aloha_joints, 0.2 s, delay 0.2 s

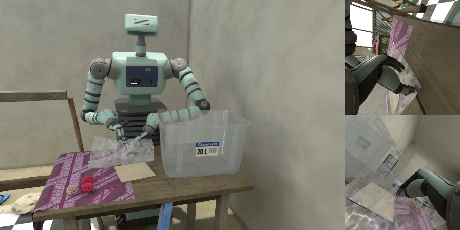R joints 2 18 -19 125 -1 -40 44, 478 -138 713, 55 25 -80, 81 5 58, 0, tips 11 36 105, 14 45 106, 5 38 53. L joints 55 30 -83 109 16 -57 32, 396 -54 613, 50 0 -87, -8 100 -5, 52, tips 11 -7 105, 17 -71 105, 4 -71 105. Torso joints 136. Camera 1529 -192 1109, -93 26 -24, 26 97 2
[0.964, 0.526, -1.452, 1.897, 0.275, -0.995, 0.559, 0.64, 0.011, -0.007, 0.105, 0.017, -0.071, 0.105, 0.004, -0.071, 0.105, 0.031, 0.311, -0.338, 2.182, -0.018, -0.697, 0.765, 0.00, 0.011, 0.036, 0.105, 0.014, 0.045, 0.106, 0.005, 0.038, 0.053, 0.136]

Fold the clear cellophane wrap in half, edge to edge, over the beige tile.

[0.965, 0.526, -1.452, 1.894, 0.273, -0.989, 0.558, 0.64, 0.013, -0.007, 0.105, 0.017, -0.071, 0.105, 0.004, -0.071, 0.105, 0.021, 0.299, -0.335, 2.305, 0.003, -0.817, 0.755, 0.00, 0.014, 0.051, 0.100, 0.017, 0.029, 0.100, 0.005, 0.038, 0.053, 0.136]
